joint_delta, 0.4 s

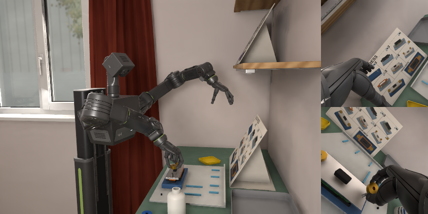R joints 116 46 -125 134 50 -58 87, 447 -118 104, 0 0 -100, 97 25 1, 23, tips 13 21 104, 20 56 105, 5 57 105, -8 35 47, -18 35 43. L joints 139 52 -119 95 96 -70 40, 558 269 344, 0 0 -100, -100 0 0, 81, tips 13 10 103, 18 -89 104, 3 -90 105, -11 -90 102, -24 -88 86. Torso joints 673. Base. Camera 939 -1207 527, -45 88 -13, 89 45 -2

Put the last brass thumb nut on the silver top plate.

R491508498508490496501486t501518495i499492498m501491497r500499501l500500500 L500500500500500500500500 B500500500
